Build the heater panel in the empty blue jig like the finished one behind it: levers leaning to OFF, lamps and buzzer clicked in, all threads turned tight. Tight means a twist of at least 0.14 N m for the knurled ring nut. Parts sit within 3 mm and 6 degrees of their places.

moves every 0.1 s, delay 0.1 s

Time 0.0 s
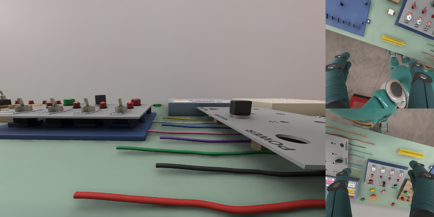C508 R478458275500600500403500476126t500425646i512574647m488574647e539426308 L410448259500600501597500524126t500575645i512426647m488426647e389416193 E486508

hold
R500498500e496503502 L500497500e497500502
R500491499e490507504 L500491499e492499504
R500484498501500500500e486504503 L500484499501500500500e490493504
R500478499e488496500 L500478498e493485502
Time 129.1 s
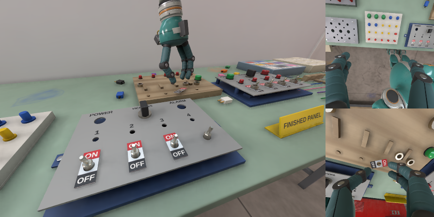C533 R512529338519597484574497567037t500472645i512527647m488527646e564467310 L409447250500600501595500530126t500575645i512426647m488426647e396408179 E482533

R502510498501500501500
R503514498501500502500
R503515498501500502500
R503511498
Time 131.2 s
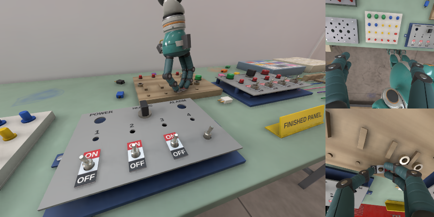C533 R513536337516598485574498567018t500481644i512516645m488517645e568469310 L409447250500600501595500530126t500575645i512426647m488426647e396408179 E482533

Rt500502499i500501500m500501500
Rt500496500i500506501m500506501
Rt500491501i500510501m500510501
Rt500491502i500510502m500509502
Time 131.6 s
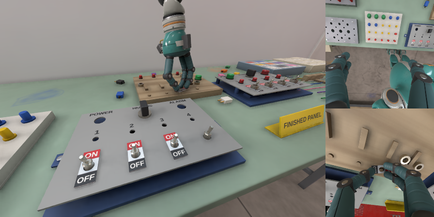C533 R513536337516598485574498567019t500481644i512517645m488517645e568469310 L409447250500600501595500530126t500575645i512426647m488426647e396408179 E482533

Ri500507501m500506501
Ri500505501
Rt500499500i500504501
hold
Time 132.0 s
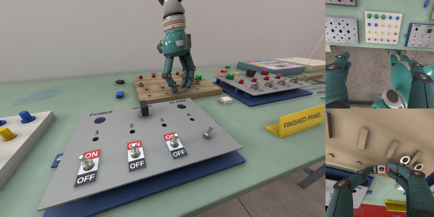C533 R513536337516598485574498567036t500473646i512525646m488526647e568469310 L408447250500600501595500530126t500575645i512426647m488426647e396408179 E482533

Ri500503501
Ri500503500
hold
R499495501i500503500
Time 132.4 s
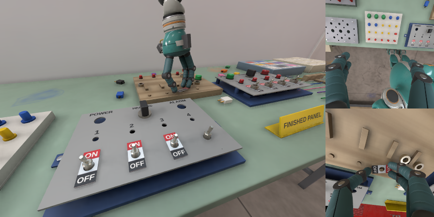C533 R513536337516598485574498567037t500473646i512527646m488526647e568469310 L409447250500600501595500530126t500575645i512426647m488426647e396408179 E482533

R498488502
R497484502i500500501
R498485502i500498500
R499490502
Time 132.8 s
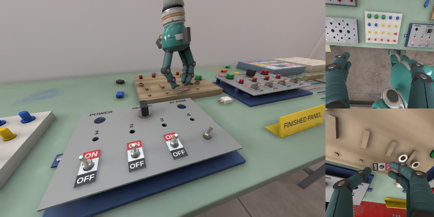C533 R512531338516598485574498567038t500473646i512529647m488526647e567466310 L409447250500600501595500530126t500575645i512426647m488426647e396408179 E482533

R500496501
hold
hold
R502503500500506500500
